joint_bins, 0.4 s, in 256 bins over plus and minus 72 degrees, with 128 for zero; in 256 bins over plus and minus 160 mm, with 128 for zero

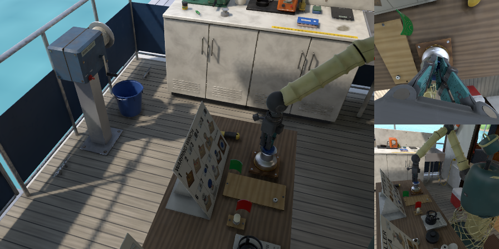R joints 160 28 5 117 -37 -49 46, 627 -337 962, 1 1 -100, -42 -91 -1, 9. Torso joints 510. Camera 654 686 1960, 24 -70 -68, -95 -32 0

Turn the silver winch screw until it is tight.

129 123 124 128 135 131 147 1 128
